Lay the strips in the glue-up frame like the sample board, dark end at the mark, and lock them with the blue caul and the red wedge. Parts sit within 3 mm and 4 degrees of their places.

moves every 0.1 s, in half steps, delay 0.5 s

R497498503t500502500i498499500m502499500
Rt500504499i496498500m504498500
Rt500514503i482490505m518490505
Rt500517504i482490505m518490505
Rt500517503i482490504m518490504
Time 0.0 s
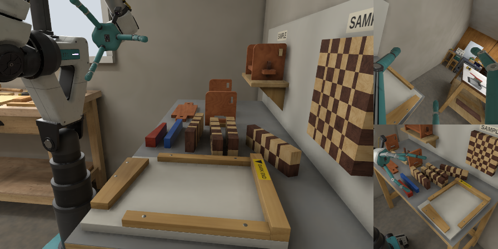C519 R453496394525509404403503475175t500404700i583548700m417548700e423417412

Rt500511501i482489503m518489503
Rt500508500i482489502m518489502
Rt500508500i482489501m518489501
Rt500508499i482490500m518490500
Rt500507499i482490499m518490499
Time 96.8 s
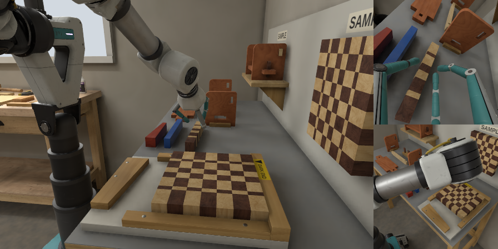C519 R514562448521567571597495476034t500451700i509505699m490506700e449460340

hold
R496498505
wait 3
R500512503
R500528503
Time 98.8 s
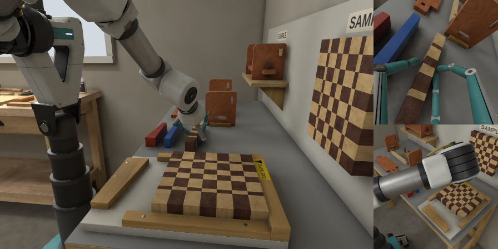C519 R514574448522567571597495475034t500451700i509505699m490506700e454465344

Rt500506498i489493495m511493495
Rt500518495i475486488m525486488
Rt500532491i464479479m536479479
hold
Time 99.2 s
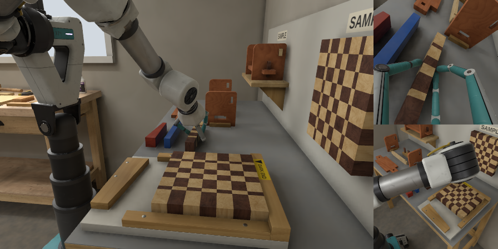C519 R514574448522567571597495475025t500461700i508504699m492505699e454465344

hold
R497488500
R495476496
R488460477500498500500
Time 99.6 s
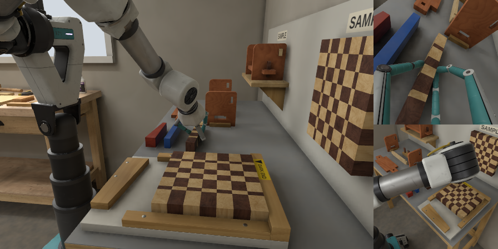C519 R514574448522567571597495475016t500465698i503502698m497502698e454465344

R478448455
R469442429497498500500e418514408
R462440409497496500500e404518404
R459444401497496500500
R456450395497496500500
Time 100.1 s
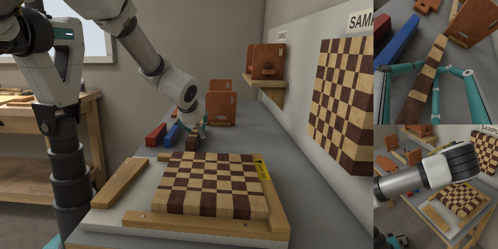C519 R513571446522567571597495475016t500465698i503502698m496502698e451464341

R455464393496496502500
R454476391496496502500e396528437
R455486390497496503500e401532446
R455490387496496502500e400530453
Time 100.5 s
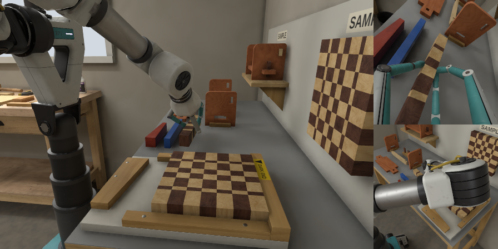C519 R507561431521568570597495477016t500465698i503502698m496502698e435466325

R455496387496496502500e406530461
R453500386496494502500e408526468
R455502387
R455506387496496502500
